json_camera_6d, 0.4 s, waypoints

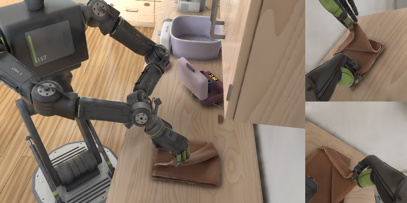R 91 194 1092, 13 77 62, 93 12 -34, 0, tips 15 40 123, 21 55 125, 4 54 125, -13 49 121, -27 51 109. L 28 181 1248, -1 74 68, -88 -32 34, 9, tips 16 -38 122, 21 -61 124, 4 -63 124, -12 -61 121, -28 -63 109. Camera 991, 0 -75 -67
{"right": {"position": [0.091, 0.194, 1.092], "rotation": [0.334, -0.625, 0.706, 0.934, 0.118, -0.337], "gripper": 0.000, "thumb": [0.015, 0.040, 0.123], "index": [0.021, 0.055, 0.125], "middle": [0.004, 0.054, 0.125], "ring": [-0.013, 0.049, 0.121], "little": [-0.027, 0.051, 0.109]}, "left": {"position": [0.028, 0.181, 1.248], "rotation": [-0.468, 0.596, -0.652, -0.884, -0.321, 0.341], "gripper": 0.009, "thumb": [0.016, -0.038, 0.122], "index": [0.021, -0.061, 0.124], "middle": [0.004, -0.063, 0.124], "ring": [-0.012, -0.061, 0.121], "little": [-0.028, -0.063, 0.109]}}

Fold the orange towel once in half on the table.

{"right": {"position": [0.091, 0.194, 1.092], "rotation": [0.319, -0.632, 0.706, 0.940, 0.113, -0.323], "gripper": 0.000, "thumb": [0.018, 0.059, 0.115], "index": [0.020, 0.042, 0.120], "middle": [0.004, 0.049, 0.122], "ring": [-0.013, 0.049, 0.121], "little": [-0.027, 0.052, 0.109]}, "left": {"position": [0.032, 0.182, 1.247], "rotation": [-0.468, 0.597, -0.652, -0.883, -0.351, 0.312], "gripper": 0.003, "thumb": [0.016, -0.041, 0.121], "index": [0.021, -0.060, 0.124], "middle": [0.004, -0.061, 0.124], "ring": [-0.012, -0.059, 0.121], "little": [-0.028, -0.061, 0.109]}}
